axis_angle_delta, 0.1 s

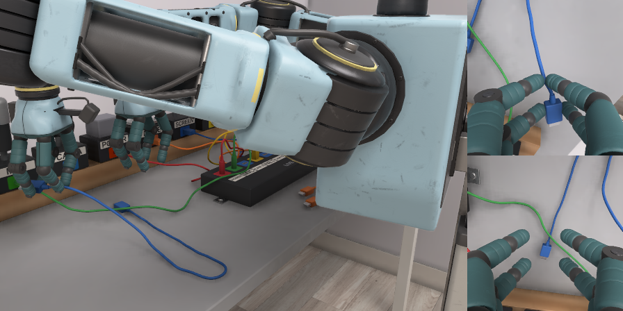R 447 61 115, -2 -1 -100, -4 100 -1, 31, tips 19 -24 131, 19 24 131, -19 24 131, -19 -24 131. L 506 212 111, 0 0 -100, -30 95 0, 0, tips 19 8 131, 19 -8 130, -19 -5 129, -19 25 134. Base. Camera -56 621 369, 47 -82 -32, -87 -50 0

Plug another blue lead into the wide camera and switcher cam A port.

right position: 3.6 1.1 -3.8; rotation: 0.00 -0.06 -1.00 16.5; gripper: 3.1; thumb: 0.0 0.0 0.0; index: 0.0 0.0 0.0; middle: 0.0 0.0 0.0; ring: 0.0 0.0 0.0
left position: -0.2 0.6 0.0; rotation: 0.97 0.23 -0.09 0.4; thumb: 0.0 -0.7 -0.3; index: 0.0 0.9 -0.4; middle: 0.0 1.7 -0.9; ring: 0.0 -1.4 -0.4
base: 0.0 0.0 0.0
